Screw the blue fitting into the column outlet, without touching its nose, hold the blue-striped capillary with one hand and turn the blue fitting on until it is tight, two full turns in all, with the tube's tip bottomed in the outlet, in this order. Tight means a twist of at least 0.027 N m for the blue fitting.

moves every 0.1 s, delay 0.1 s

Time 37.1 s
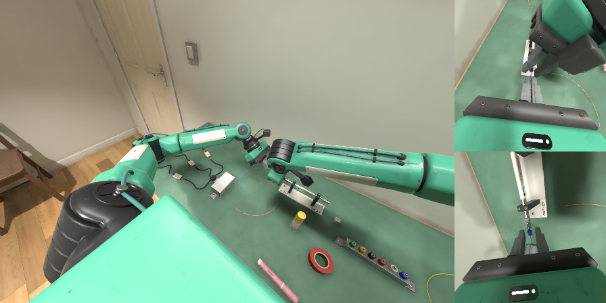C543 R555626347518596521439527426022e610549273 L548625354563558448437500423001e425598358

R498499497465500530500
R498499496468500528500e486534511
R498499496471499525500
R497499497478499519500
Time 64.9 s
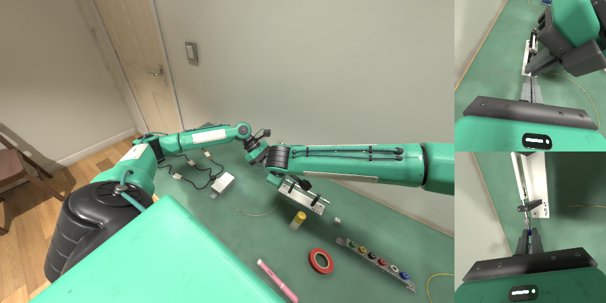C543 R556625347536582544448557436008e603536275 L548625353563558448437500423001e425597359

R500498499516501487500
R500498499514501487500e479498511
R500498499512500490500
R500498498509500493500e492508506
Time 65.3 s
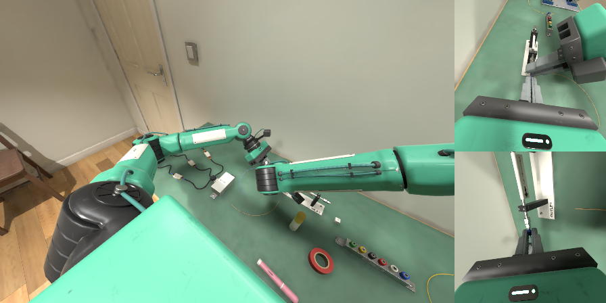C543 R556625348549564560460577450008e595534279 L548625353563558448437500423001e425597358

R500499498506500496500
R500499498
R500499498501501499514
R500499498500501500500
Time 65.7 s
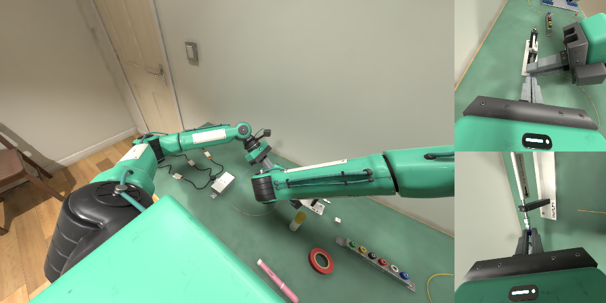C543 R556625347551559563463581455019e595536280 L548625353563558448437500423001e425597359

hold
hold
hold
hold
L500499498500500500521
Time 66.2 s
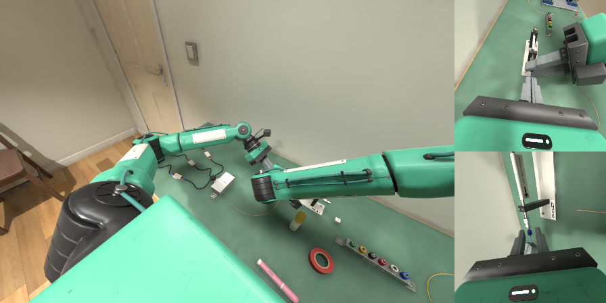C543 R556625347551559563463581455022e595536280 L548625353563558448437500423001e425597359

hold
R500499499
hold
R498497497500500500503 L499495500500500500503
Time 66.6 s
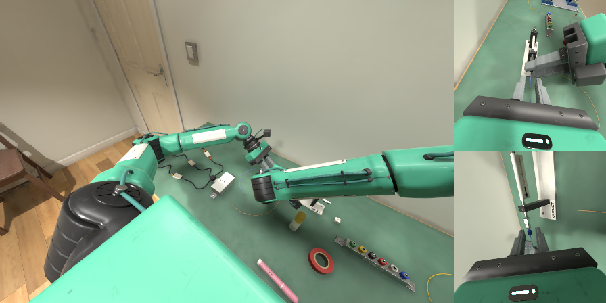C543 R556625348551559563463581455022e595536280 L548625353563558448437500423022e425597359

R495493492 L498488501
R491487487500500500505 L497479502500500500504
R489480483 L495472503
R489474482500500499505 L492467505500500500506
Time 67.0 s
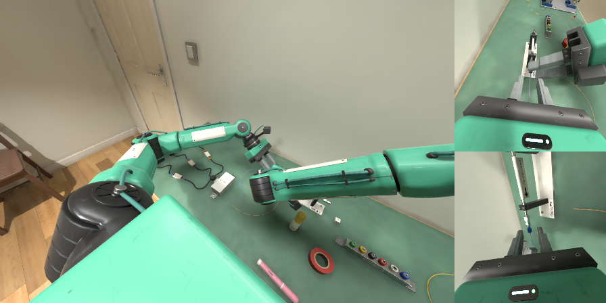C543 R553621344551559563463581455030e594533279 L547619354563558448437500423029e424595359

R491468482 L488464507
R494467484500500500503 L488464508500500500503
R496469486 L489468508
R497475489e501483493 L492473506
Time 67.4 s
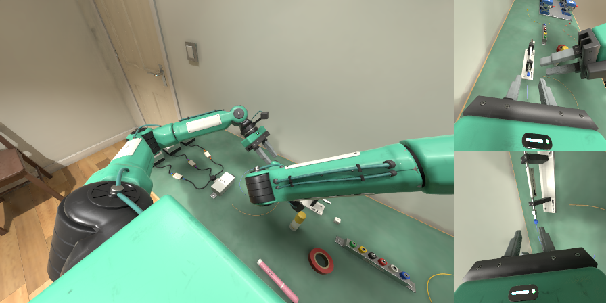C543 R550609338551559563463581454038e596525276 L543605358563558448437500423038e422589361

R498481492 L494480504
R499488494 L496487502
L498495501
R500498499500500500503 L500498499501500500503
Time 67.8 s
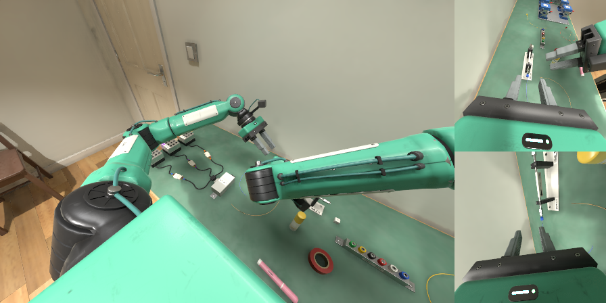C543 R549602335551559563463581454038e596522274 L541598360563557448437500423038e421587361

R500500499
hold
L500499499
hold
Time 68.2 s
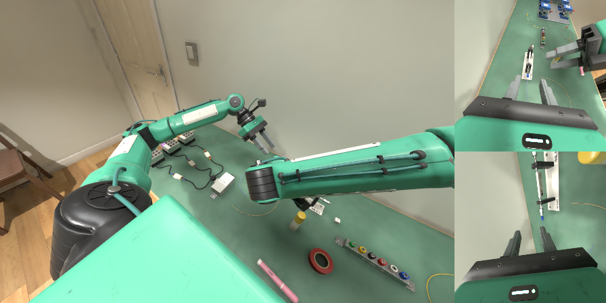C543 R549602335551559563463581454041e596522274 L541598360563558448437500423041e421587361

hold
hold
hold
hold
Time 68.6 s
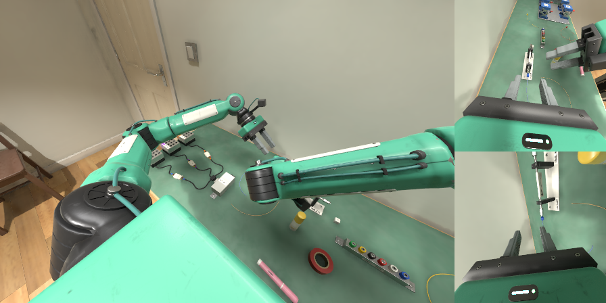C543 R549602335551559563463581454041e596522274 L540598360563558448437500423041e421587361

hold
hold
hold
hold
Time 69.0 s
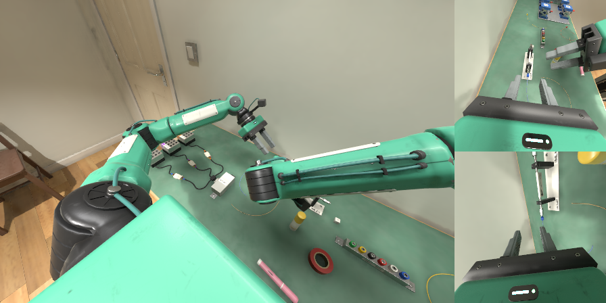C543 R549602335551559563463581454041e596522274 L540598360563558448437500423041e421587361

done
